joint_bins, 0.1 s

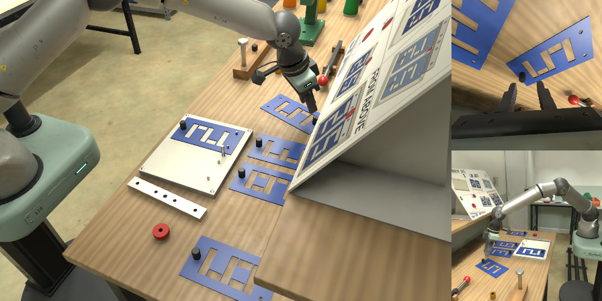R joints -52 53 -24 67 29 43 -19, 609 470 70, 28 25 -93, -66 75 0, 36. Torso joints 432. Base. Camera 745 -244 600, -34 63 -70, 91 42 -6

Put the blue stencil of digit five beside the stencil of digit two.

129 131 128 125 128 128 128 83 128 128 128 128
